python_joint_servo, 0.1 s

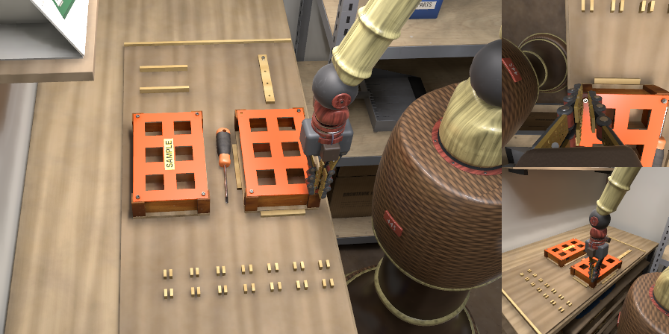R joints 17 -6 42 122 1 23 -88, 356 -94 88, 0 1 -100, 94 -33 0, 8. Torso joints 299. Base. Camera 978 623 1208, -35 -55 -75, -87 48 5
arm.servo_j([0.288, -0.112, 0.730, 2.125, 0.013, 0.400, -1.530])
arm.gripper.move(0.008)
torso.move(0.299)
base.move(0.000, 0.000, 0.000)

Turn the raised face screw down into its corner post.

arm.servo_j([0.290, -0.106, 0.725, 2.120, 0.016, 0.403, -1.020])
arm.gripper.move(0.000)
